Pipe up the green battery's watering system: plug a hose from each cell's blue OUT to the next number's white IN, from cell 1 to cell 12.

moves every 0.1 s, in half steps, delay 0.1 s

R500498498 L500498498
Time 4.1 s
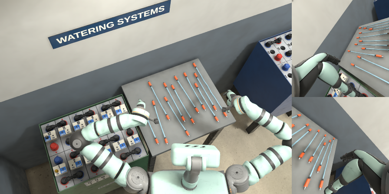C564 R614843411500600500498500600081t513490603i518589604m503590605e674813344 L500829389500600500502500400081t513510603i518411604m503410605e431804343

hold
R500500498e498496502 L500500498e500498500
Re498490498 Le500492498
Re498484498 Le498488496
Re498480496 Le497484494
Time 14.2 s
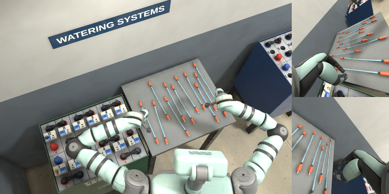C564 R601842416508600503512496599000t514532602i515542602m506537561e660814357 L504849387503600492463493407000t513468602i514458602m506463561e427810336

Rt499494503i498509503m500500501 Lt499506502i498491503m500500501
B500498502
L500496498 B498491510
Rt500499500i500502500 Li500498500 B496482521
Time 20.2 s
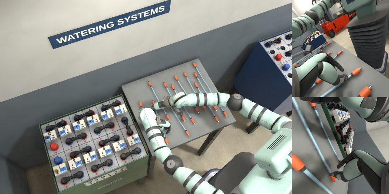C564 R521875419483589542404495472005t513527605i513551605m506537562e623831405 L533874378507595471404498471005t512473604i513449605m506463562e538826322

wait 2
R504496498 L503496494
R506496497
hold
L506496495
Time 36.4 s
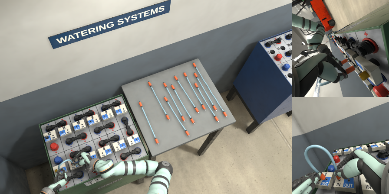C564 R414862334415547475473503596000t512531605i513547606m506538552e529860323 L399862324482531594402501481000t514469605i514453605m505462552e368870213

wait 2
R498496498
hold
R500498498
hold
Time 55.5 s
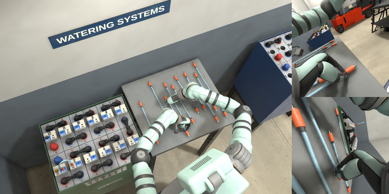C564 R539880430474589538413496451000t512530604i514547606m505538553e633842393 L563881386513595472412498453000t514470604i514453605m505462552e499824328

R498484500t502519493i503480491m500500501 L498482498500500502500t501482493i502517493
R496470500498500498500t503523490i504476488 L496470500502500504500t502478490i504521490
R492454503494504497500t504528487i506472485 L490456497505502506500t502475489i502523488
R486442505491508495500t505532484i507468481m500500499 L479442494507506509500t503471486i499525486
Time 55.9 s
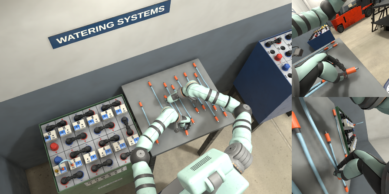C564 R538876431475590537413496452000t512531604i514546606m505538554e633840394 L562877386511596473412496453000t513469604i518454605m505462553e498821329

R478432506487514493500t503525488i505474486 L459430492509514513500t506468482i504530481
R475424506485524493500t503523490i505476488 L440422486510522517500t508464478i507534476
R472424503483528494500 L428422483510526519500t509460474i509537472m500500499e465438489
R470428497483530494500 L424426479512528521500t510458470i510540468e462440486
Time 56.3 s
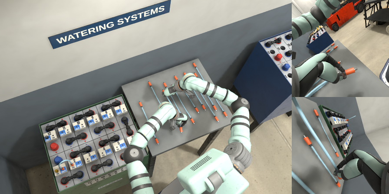C564 R534861433484594530406496465000t512531604i513547606m505538553e628831399 L552862385497598479408489463000t510468604i514453605m505462553e491810328

R467432495483530494500 L419432478514528521500i510540467e458448480
R465438491483530496500 L415438478514528519500t510458470e456456476
R463440488484530498500 L412440478514528517500
R462444484484530498500 L409444477514526517500
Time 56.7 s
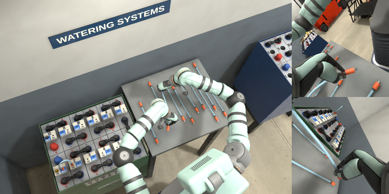C564 R527848431494598520401497488000t512531604i513547606m505538553e619821403 L533848381480598493404479481000t510467604i514452605m505462552e481798323

R462446480484532500500 L409444477516526517500i510541467
R461448476484532502500 L407448475516526517500
R459450472482530502500 L405452475518526516500
R457454468482530502500 L405454475519524514500
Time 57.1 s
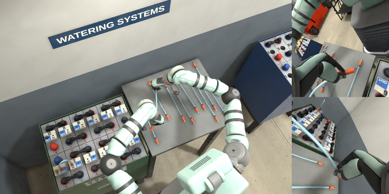C564 R518836427498600508401497512000t512531604i513547606m505538553e611814405 L513837377468594510405468497000t510467604i514452605m505462552e469791314

R454458462484532504500 L405458473519524512500e448488443
R454460458484532504500 L403460471519524512500
R453464454484530506500t504527487i506471484 L403464469519522510500
R453466448484530506500t505531483i507467480 L404468467519522508500
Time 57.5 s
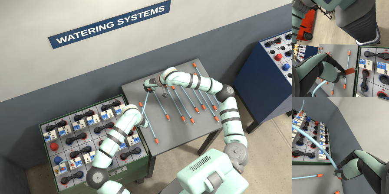C564 R508828419496600495406498535000t512531604i513547606m505538553e602807405 L492828372464588530409460508000t510467604i514452605m505462552e457788300

R450472443485528508500t505535480i508464476 L406474463519520506500
R450478439487526507500t506538476i509461472 L410480458518518504500
R447486435489524507500t507541472i510458467 L411488454518514504500
R441494431489520507500t508542469i511457464 L415494450518510504500
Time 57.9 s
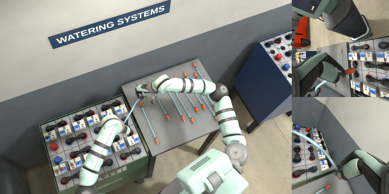C564 R496823406490598486416499554000t512532604i514547606m505538553e593802404 L472823365466581548412454514000t510467604i514452605m505462552e447792284

R433500430485516509500 L415500448522504502500
R425504431483512512500 L413506448524500502500e479526404
R425510431481512516500e436520478 L415512448528496499500
R429516430482514518500e442528478 L419516450532494499500
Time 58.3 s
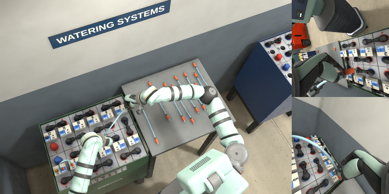C564 R480824391480595477423500564000t512532604i513547606m505538553e580801400 L452824354466570563413451508000t510467604i514452605m505462552e441797264

R433522432480516518500e443534475 L423524455534492497500t509460473i509540470
R435522432478516520500 L430524459534490495500t509460472i509540469
R441528433478516522500 L440530462533488493500t510458470i510541467
R443530433480516524500 L447530467533488491500t509460473i509540470
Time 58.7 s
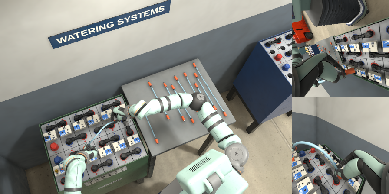C564 R462830373462585464432501574000t512533604i513547606m505538553e565809393 L433830343463551578411456487000t510467604i514452605m505462552e441806238

R443534433480516524500 L455532472531486489500t507465479i507535477m500500499
R444536435480516524500 L464538477531484487500t506471485i506530483m500499498
R444540435482518526500 L472540481529482485500t505478491i504523489m500499499
R444544437484518526500 L478542482526482481500t506473487i505528485
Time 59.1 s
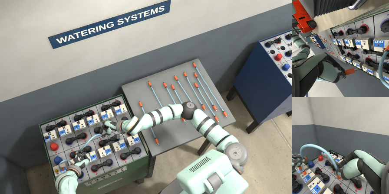C564 R450837360445573459441501581000t512533604i513547606m505538553e558817387 L425837339459538583410468470000t510467604i514452606m505462551e444811229

R448546443484516526500 L485544485522482480500t506474487i505527486m500500501
R453548450486516525500e466556441 L489546487518482480500t505477490i504523489
R458550458488514523500 L493548487516482482500m500501501e519574486
R464552463490514523500 L495548486514484483500e523582488
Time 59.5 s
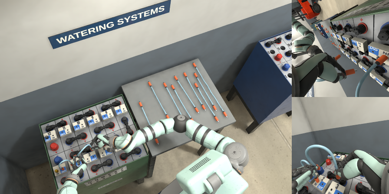C564 R437847348428556459451501587000t512533604i513547606m505538553e550830375 L420847335453531582412488454000t510468604i514453606m506461552e447822223

R477550472494512519500 L497546490509486485500t505474488i504525487e520566496
R486546481495508513500e488524463 L497542494505490489500t506470485i505529484e516548500
R493538491e490500481 L502534496t505474488i504525487e512534503
R500530496t506537476i509459471e491492493 L502528496t505476490i504523489e509526505
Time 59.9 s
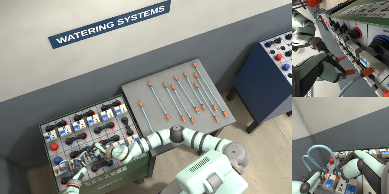C564 R431859342420545462457500590000t512533604i513547606m505538553e546839364 L418859333449531580416500446000t510468605i514453606m506462552e452838221

R502518500t505532483i508465479m500501498e494490497 L502518498500500500500e505518506
R502508502t504525488i506471485e494490499 L504510500
Rt503522491i505474488m500500499
R504498500t503523490m500500501
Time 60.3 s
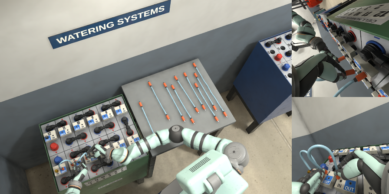C564 R431862342419545462457500590000t512531604i513547606m505539551e545838364 L418862333449531580416500446000t510468605i513453606m506462552e453840221

hold
hold
hold
R504496500
R506496501 L504494502
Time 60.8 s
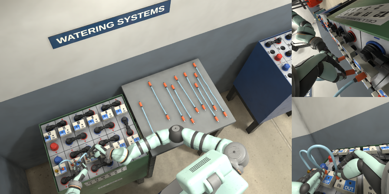C564 R431863342420545462457500590000t512531605i513546606m505539552e545838364 L418862333449531580416500446000t510468605i513453606m506462552e453840221

L504494504
hold
R504496500
hold
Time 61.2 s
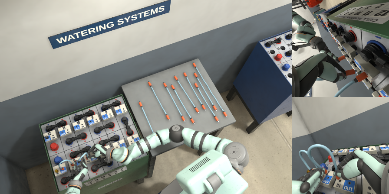C564 R432862342420545462457500590000t512531605i513546606m505539552e546838365 L419862333449531580416500446000t510468605i513453606m506462552e453840221

L504498498
L510500497
R504498500e501508494 L516500494
Re501514492 L516500494
